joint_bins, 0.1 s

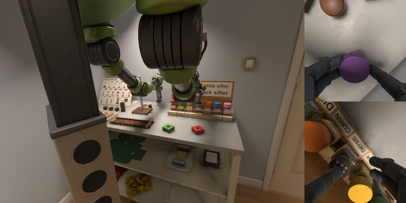R joints -35 52 50 -27 -68 -140, 705 154 128, 6 0 -100, -100 5 -6, 43, tips 0 -29 143, 12 31 147, -12 31 147. L joints 27 44 55 -23 -66 -143, 679 568 59, 1 0 -100, 49 87 0, 40, tips 0 29 145, 12 -29 147, -12 -28 147. Torso joints 585. Base. Camera -158 -452 478, 57 76 -31, 79 -61 -6

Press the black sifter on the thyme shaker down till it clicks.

128 128 134 129 123 125 101 128 127 129 128 128 128 128 128 128 128 127 130 128 127 127 51 128 128 128 128 128 128 128 128 128 128 128 128 128
